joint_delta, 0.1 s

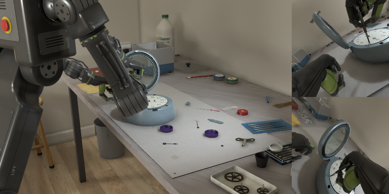R joints 16 19 -48 124 -12 -98 56, 405 -91 124, 10 -3 -99, 98 -16 10, 0, tips 17 36 106, 19 53 108, 7 45 63, -10 43 56, -22 41 51. L joints 49 40 -97 98 -13 -25 93, 449 46 26, 16 -34 -93, -83 47 -31, 3, tips 17 -34 107, 18 -60 107, 6 -43 74, -10 -40 66, -21 -39 59. Torso joints 472. Base. Camera -638 -989 554, 74 59 -33, 61 -79 -4

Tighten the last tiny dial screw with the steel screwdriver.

R505453488469433428559500t502513493i503488492r500500500l501500501 L500500500500500499500501t500500500i500500500m500500499r500500500l500500500
